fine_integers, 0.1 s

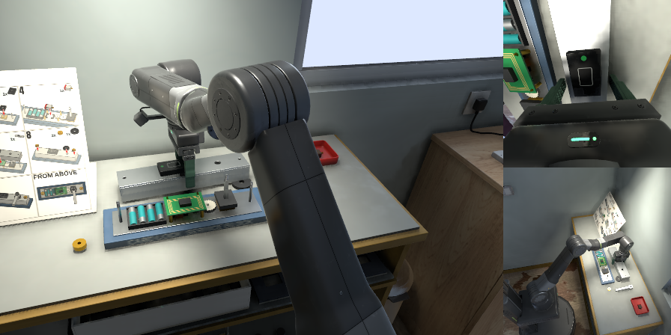R 687 136 40, -12 0 -99, 99 6 -12, 84. Base. Camera -51 255 587, 76 -29 -58, -31 -95 7
68732,13634,4014,-20979,-22199,1293,8377,0,0,0

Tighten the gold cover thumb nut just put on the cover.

68735,13628,4045,-20983,-22199,1286,8377,-1,22,-3
